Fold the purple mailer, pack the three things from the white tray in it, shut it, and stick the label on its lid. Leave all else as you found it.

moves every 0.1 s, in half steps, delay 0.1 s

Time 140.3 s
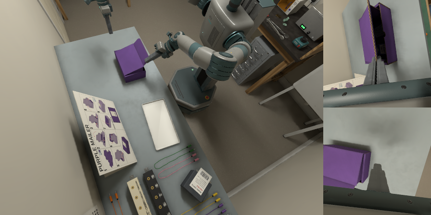C567 R435702463510597477461525589000e493646532 L495708414429570496567569529001e575624347

hold
hold
R502498501
hold
R502498501
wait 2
R520508465 L502500501
R539520429498500499500
R554528402496500499500e499510453
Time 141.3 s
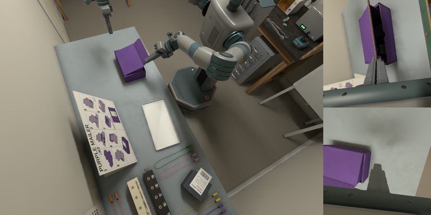C567 R436703459510597477461525589000e493647530 L495708414429571496567569529001e575624347

R555530398494502498500
R554528400494502498500
R556530401495500496500
R557532399494500498500
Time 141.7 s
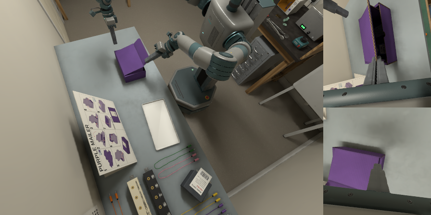C567 R445709441511596475462528588000e493649522 L495708414429571496567569529001e575624347

R551534403494500498500
R538542430
R523546461 L502500501502500501522
R511534487 L504498501
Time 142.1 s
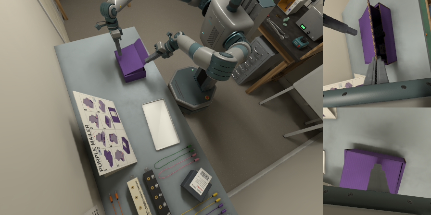C567 R453716425512595473462530588000e493653514 L495708414429571497567568529001e575624347

L508492503e504492501
L524470510500500500500
L542448520500498500500
L549440525503492499500
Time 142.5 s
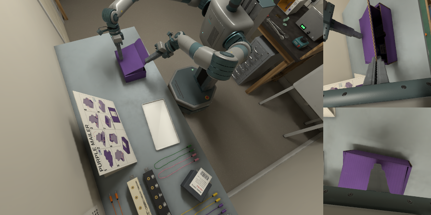C567 R453720424512595472462530587000e493654515 L498705414429570497567569529024e578620347

L539446523508484494496
L521466518511474491500e498464531
L504482512515468488500e485472537
L497494509517464487500
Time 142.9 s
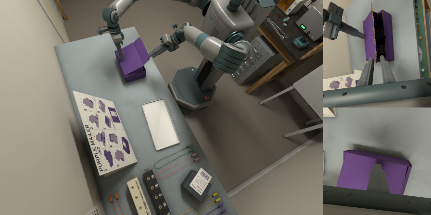C567 R454719424512595472462530587000e493654514 L504697418432573492565565540019e579612353

L493496508518460485500
L494498506518460485500
L494498506517460487500
L496498507517462487500
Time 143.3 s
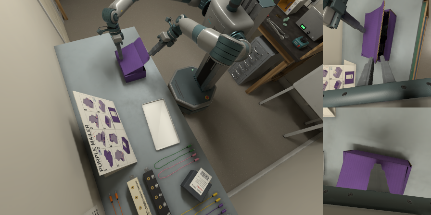C567 R454720424512595472462530587000e493654514 L502697419442580485558553562019e574611358

R502498501 L496496507517462487500e476500528
L494498506517460487500e478498527
L494496506517460487500
L494498506517460487500
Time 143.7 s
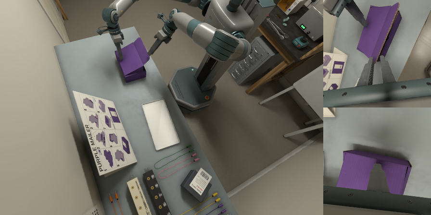C567 R453720424512595472462530587000e493654514 L501697420454587481545541579019e571610363

L494498504517462487500
L494498504517462487500
L494498506517462487500
L494498506517460487500
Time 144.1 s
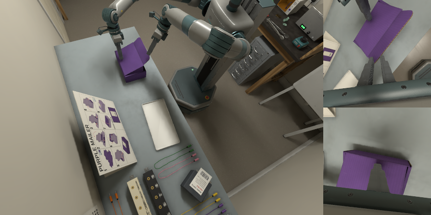C567 R453720424512595472462530587000e493654514 L499697421466592481527528592019e567612366

L494498506517460487500
L494498504517460487500
L494498504517462487500
L494498506517462487500
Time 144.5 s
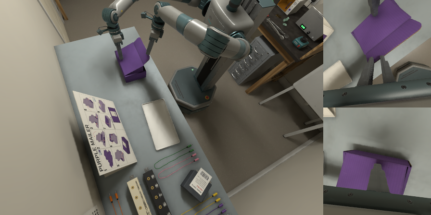C567 R453720424512595472462530587000e493654514 L498697422479597485504517599019e564614368

L494498506517462487500
L494500506517460487500
L491502508517460487500e482518509
L491506508517460487500
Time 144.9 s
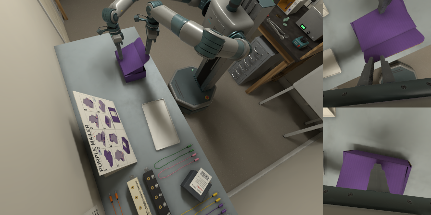C567 R453720424512595472462530587000e493654515 L496697423491599492481506598019e561617369

L489512509517464487500
L484530511511474491500
R499498497 L478546514508484494500
R479500474 L485540512
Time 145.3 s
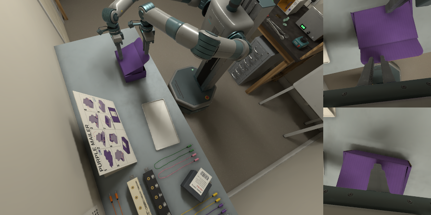C567 R453719424512595472462530587000e493654514 L494700425499600500462500592019e558622370

R463500454 L494522506
R468500458 L500504500499500502500
hold
R497498495
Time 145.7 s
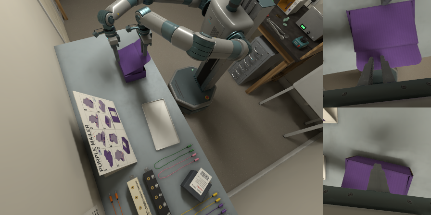C567 R448720418513595472462531587000e495657502 L492705426500600501460499592019e556624371

hold
hold
hold
R510502501
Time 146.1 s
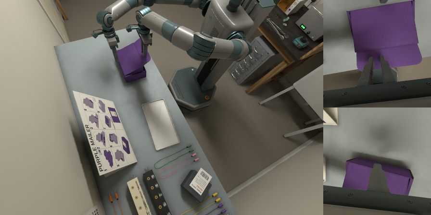C567 R447720418512595472462531587000e495657501 L492704426500600500460500592019e556624371

R514508503
R511518504
R507526504 L503502503
R504520501 L513512506
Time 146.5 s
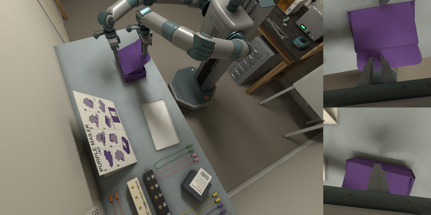C567 R449722418512595472462530587000e495658504 L492704426500600500460499592019e556624371

R504512501 L524524510
R504512501500500500500 L530534512
L530538512
R502510501 L527544513
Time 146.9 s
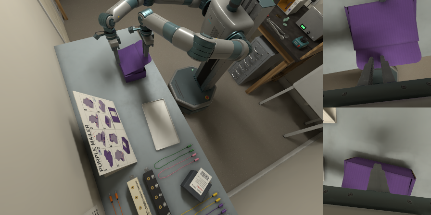C567 R449723418512595472462531587000e495658504 L495709427499600500460499592019e556625369

L524550510
L520556509
L518558508
L516558508
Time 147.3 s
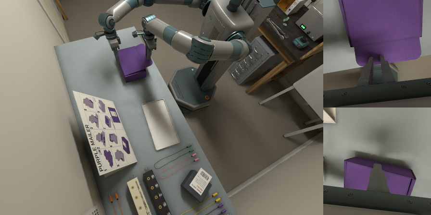C567 R449723418512595472462531587000e495658504 L499718429499600500460500592019e555628369

L515560507e486524504
L511558504497500503500e487518506
L509558503495500509500
L506556502494500513500
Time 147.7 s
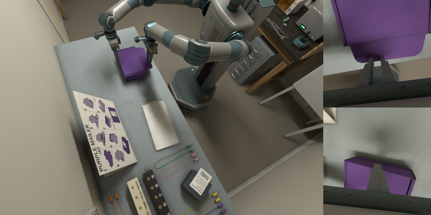C567 R449723418512595472462531587000e495658503 L502728430498600499460500592019e553631369

L504552501494500513500
L502536501495500509500
L502522501498500506500
L497504497499500504500
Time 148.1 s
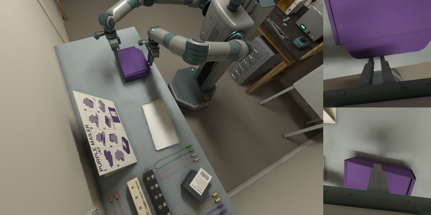C567 R449723418512595472462531587000e495658503 L502736431491600496460500592019e552632371

L493494496499500504500
L489476494498500506500
L484458492498500506500
R506510502500500500500 L474442489498500506500
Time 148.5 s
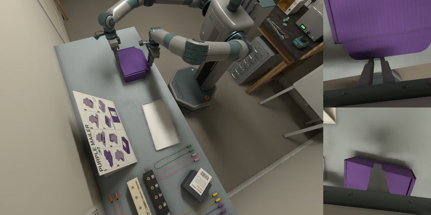C567 R448723418512595471462531587000e495658503 L502735430489599495460500592019e553630370

L465438484
L460440482500500500500
L458448482504500493500
L454460480507500485500
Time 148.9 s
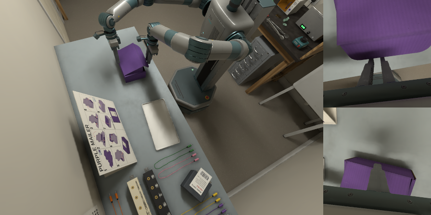C567 R448723418511595471462531587000e494658504 L496725428489599495461500592019e554628370

L454476480511500480500
L463490484508500484500
L476498490505500491500
L489510494
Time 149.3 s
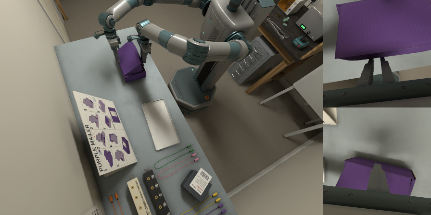C567 R448722418511595471463531587000e495658504 L489722425500600500461500592019e551633371

L496522499
L498520499
L498512499
hold
